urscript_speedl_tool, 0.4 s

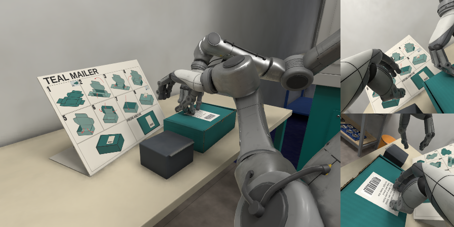R 90 276 773, 4 100 -5, -62 -1 -78, 31, tips 15 27 134, 25 74 135, 6 73 135, -11 75 131. L 5 200 631, -45 82 36, 64 57 -51, 39, tips 14 -23 134, 25 -79 135, 7 -78 135, -12 -79 131. Base. Camera 372, 0 36 93, 100 1 0

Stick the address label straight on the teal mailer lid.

speedl(in_tool([0.015, -0.066, -0.086, 0.00, 0.00, 0.00]), a=5) # right
rq_move(162) # right
set_thumb([0.000, -0.003, -0.001]) # right
set_index([0.000, 0.005, 0.000]) # right
set_middle([0.000, 0.004, -0.001]) # right
set_ring([0.000, 0.005, 0.000]) # right
speedl(in_tool([0.000, -0.001, 0.001, 0.00, 0.00, 0.00]), a=5) # left
rq_move(158) # left
set_thumb([0.000, 0.000, 0.000]) # left
set_index([0.000, 0.000, 0.000]) # left
set_middle([0.000, 0.000, 0.000]) # left
set_ring([0.000, 0.000, 0.000]) # left
set_base([0.000, 0.000, 0.000])
